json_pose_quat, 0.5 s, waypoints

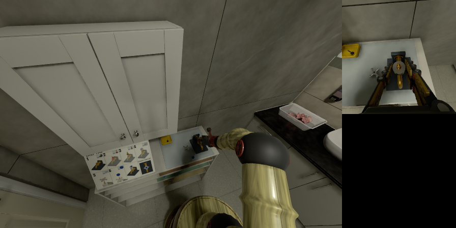R 599 -78 128, 60 17 -78, 25 -97 -1, 38. Camera 58 190 965, 71 -1 -70, -2 -100 0
{"arm": {"position": [0.599, -0.078, 0.128], "rotation": [0.048, -0.936, -0.119, -0.328], "gripper": 0.038}}

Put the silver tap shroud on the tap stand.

{"arm": {"position": [0.599, -0.079, 0.128], "gripper": 0.050}}
